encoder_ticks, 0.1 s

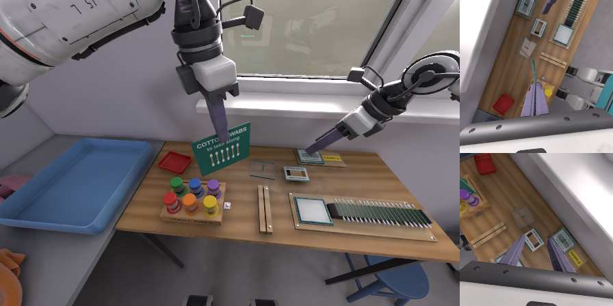R joints 125 58 -124 103 -70 59 -7, 525 -249 171, 30 30 -91, 70 -71 0, 59. L joints 105 23 -75 95 -76 100 16, 435 34 270, 9 -14 -99, -87 -49 -1, 1. Torso joints 277. Base. Camera 152 4 489, 72 3 -70, 5 -100 0
3472,2709,640,3218,1250,2716,1967,59,3246,2304,1192,3130,1180,3181,2225,1,277,0,0,2048

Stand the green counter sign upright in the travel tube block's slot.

3472,2709,639,3218,1249,2716,1968,59,3228,2342,1205,3125,1187,3188,2081,0,276,0,0,2048
